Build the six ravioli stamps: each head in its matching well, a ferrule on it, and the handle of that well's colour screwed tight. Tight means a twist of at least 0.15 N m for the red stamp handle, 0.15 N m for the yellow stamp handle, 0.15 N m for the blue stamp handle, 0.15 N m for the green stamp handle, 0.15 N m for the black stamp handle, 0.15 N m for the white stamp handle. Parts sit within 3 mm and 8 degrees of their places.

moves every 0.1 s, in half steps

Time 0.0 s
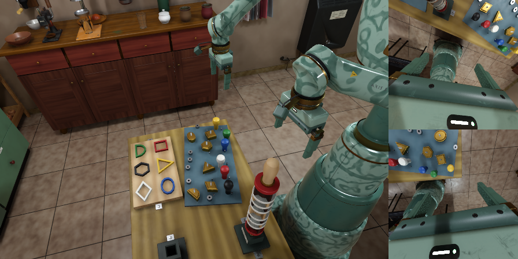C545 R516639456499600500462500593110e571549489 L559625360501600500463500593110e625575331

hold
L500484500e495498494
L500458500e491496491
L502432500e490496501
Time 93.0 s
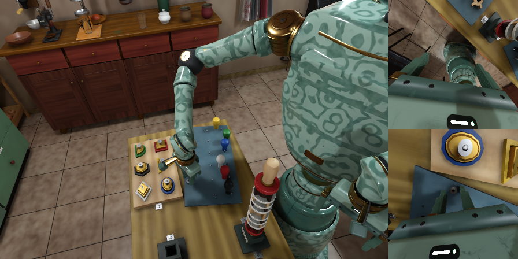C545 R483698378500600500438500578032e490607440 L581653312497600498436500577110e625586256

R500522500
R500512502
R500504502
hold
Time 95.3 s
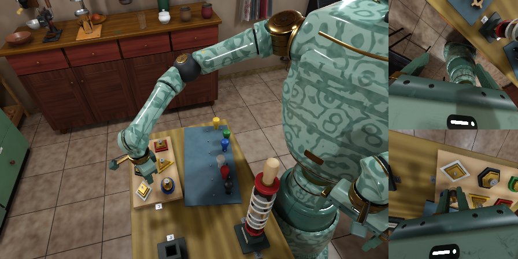C545 R445683369501600500438500578018e488603424 L581653312497600498436500577110e625586256

R450514487500500502500
R473520495
R488516499
R496508500
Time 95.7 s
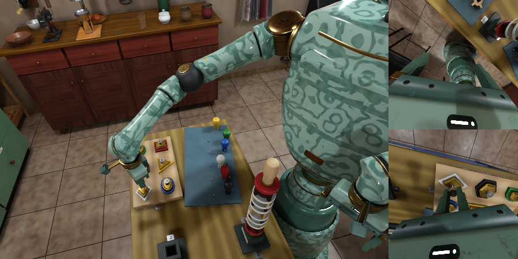C545 R440687367500600500438500578018e489606414 L581653312497600498436500577110e625586256

hold
hold
hold
R502502502
R502506502
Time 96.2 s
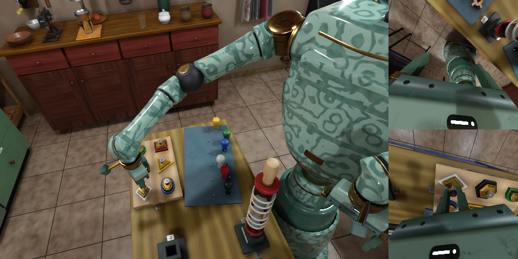C545 R440687367500600500438500578018e490607414 L581653312497600498436500577110e625586256

R500510502
R500512500
hold
R502502500
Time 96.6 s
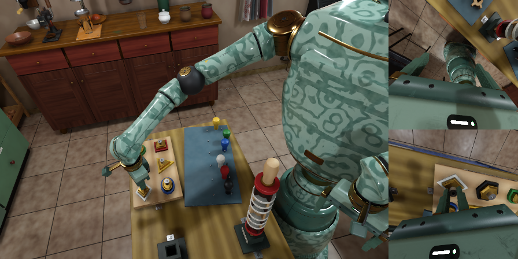C545 R440689368500600500438500578018e490608412 L581653312497600498436500577110e625586256

hold
hold
R500506502
R500514502
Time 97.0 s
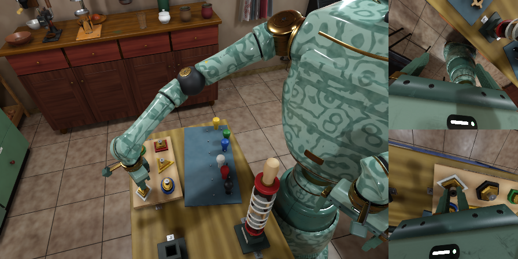C545 R440690368500600500437500578018e491608412 L581653312497600498436500577110e625586256

R502516500
R502514500
R500508500
hold
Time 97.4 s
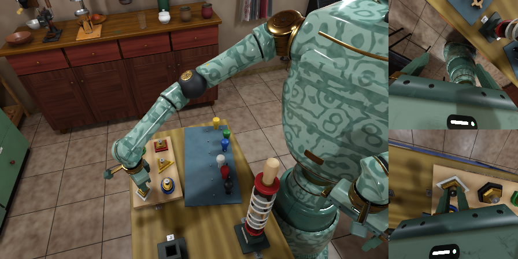C545 R440693368500600500438500578018e492610410 L581653312497600498436500577110e625586256

hold
R500500502500500500513
hold
hold
R502498500
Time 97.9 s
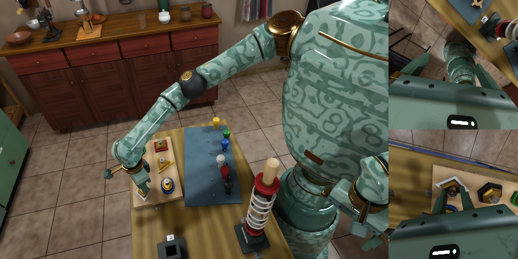C545 R440693368500600500438500578031e492610410 L581653312497600498436500577110e625586256

R502496500
R504484502
R511474505e484478536
R534472514500496500500
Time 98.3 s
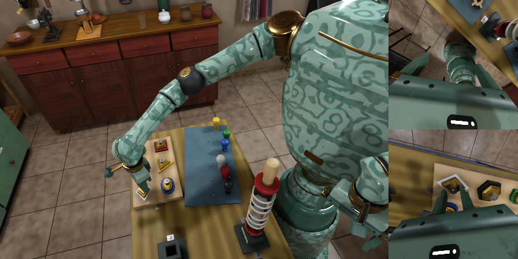C545 R441690368500600500438500578031e490608414 L581653312497600498436500577110e625586256

R563476525500486500519
R584480535500462500500
R597484538500438498500
R601488539500422498500
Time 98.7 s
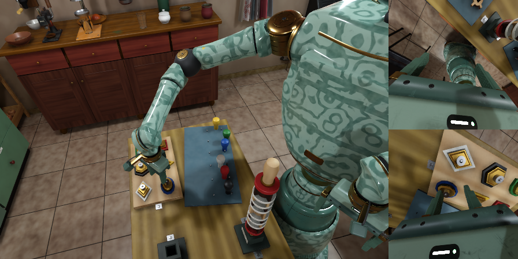C545 R458686375499600500419499558050e488603434 L581653312497600498436500577110e625586256

R603490539500414498500
R603490541500412498500
R601490541500410498500
R601490539502410498500
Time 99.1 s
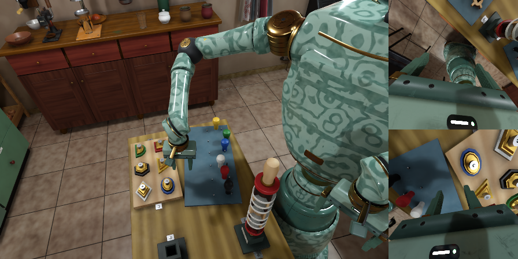C545 R481684383499600499400499496050e491600450 L581653312497600498436500577110e625586256

R601490539502410498500e510486539
R601490539500414498500
R601490537500422498500
R592494536502446500500
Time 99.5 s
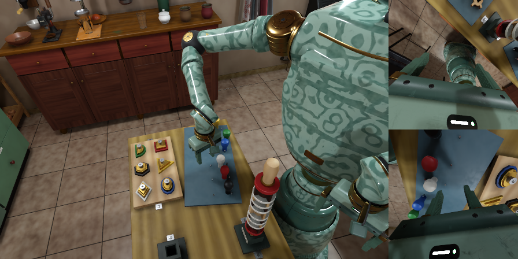C545 R500682391500600499418499443050e493598458 L581653312497600498436500577110e625586256

R578500532502472500500
R552510521500488498500
R525518509
R511514505
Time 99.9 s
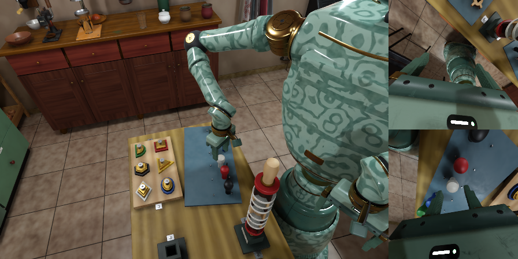C545 R515684397500600500431500427050e495600460 L581653312497600498436500577110e625586256

hold
hold
R500500500
hold
hold
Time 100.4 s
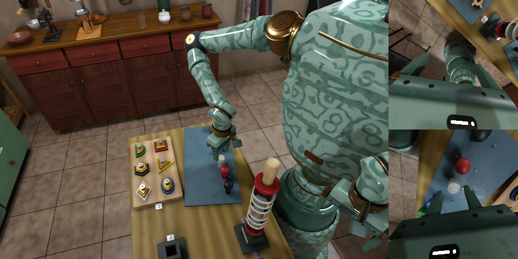C545 R515684397500600500431500428050e495601460 L581653312497600498436500577110e625586256

R500508500
R500520500
R500532500
R500538500
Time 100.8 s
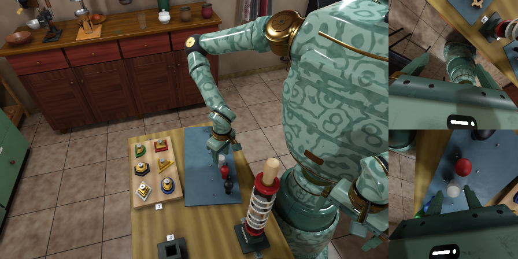C545 R515690397500600500431500428050e495603459 L581653312497600498436500577110e625586256

R502532500
R502524500
hold
R500502500
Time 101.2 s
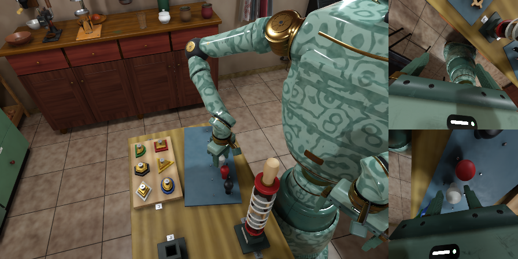C545 R515694397500600500431500427050e495606458 L581653312497600498436500577110e625586256

hold
R500500502500500502460
R500500502500500502460
R500500500500500500465
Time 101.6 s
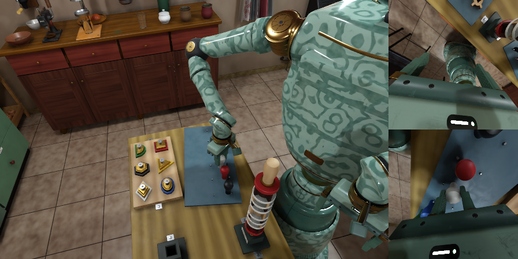C545 R515694397500600500431500428033e496606458 L581653312497600498436500577110e625586256

hold
hold
hold
R500482500
R498464498
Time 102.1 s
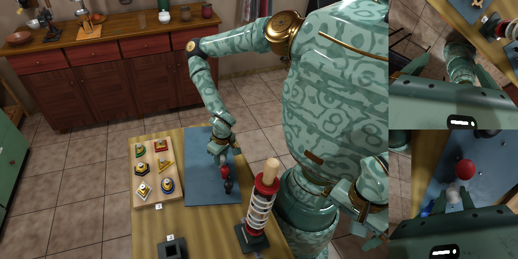C545 R515693397500600500431500428033e495605458 L581653312497600498436500577110e625586256

R489446495
R475438491500496500500
R441452476500482500500
R412476465502464498500
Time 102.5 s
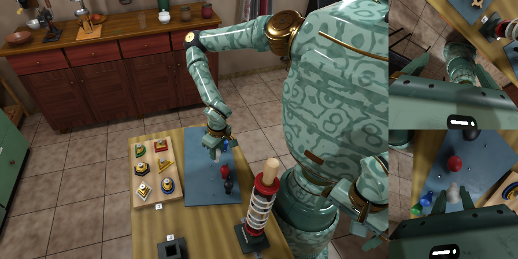C545 R508681394499600500436499423033e494599460 L581653312497600498436500577110e625586256

R395488459502438498500
R391490457498416500500
R393490457498408500500e484494460
R393490457498404502500e483496452
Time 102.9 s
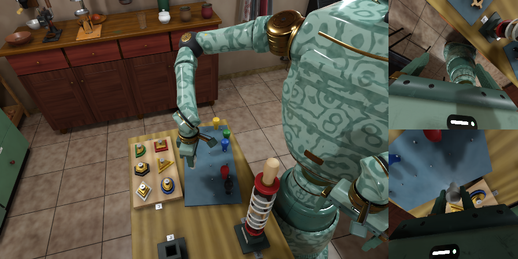C545 R485679385501600500488500401033e490597452 L581653312497600498436500577110e625586256

R391490457498404502500
R391490457498406502500
R391490457500406502500
R393492457500410502500
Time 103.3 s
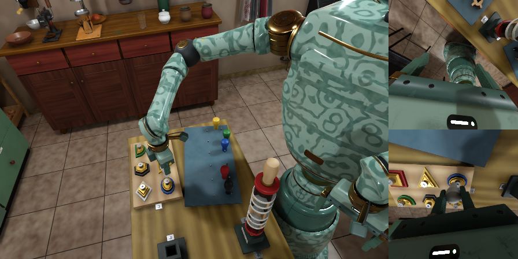C545 R463677377501600500549500413033e487599438 L581653312497600498436500577110e625586256

R401494460498434502500
R412498467498462502500
R441510478500482502500
R471522489
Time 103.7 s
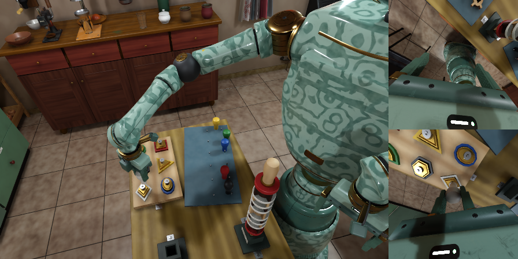C545 R442677368501600500581499441033e487602421 L580653312497600498436500577110e625586256

R488520497
R496510500
R500504502
hold
